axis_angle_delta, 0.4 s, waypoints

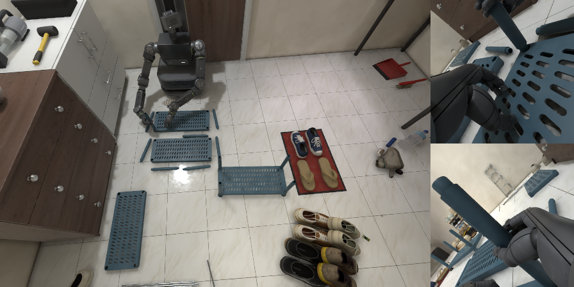R 614 -226 153, 24 97 0, 97 -24 0, 2, tips 11 31 103, 20 48 104, 4 44 104, -8 37 49, -18 33 45. L 579 -107 50, 13 -9 -99, -81 57 -16, 38, tips 11 -14 104, 20 -65 106, 6 -65 105, -9 -34 56, -18 -33 50. Base. Camera 1633 356 1559, -49 -2 -87, 1 100 -3

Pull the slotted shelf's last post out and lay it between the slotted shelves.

right position: 0.3 0.3 2.6; rotation: -0.96 0.19 0.21 5.5; gripper: 0.0; thumb: 0.6 3.2 -1.7; index: -0.3 -1.5 -0.6; middle: 0.1 -1.2 -0.7; ring: 0.0 0.0 -0.1; little: 0.0 0.0 -0.1
left position: 0.0 0.1 0.8; rotation: -0.57 -0.62 0.54 0.3; gripper: 3.8; thumb: 0.4 -0.1 0.1; index: -0.1 0.0 0.0; ring: 0.0 0.0 0.0; little: 0.0 0.0 0.0
base: 0.0 0.0 0.0
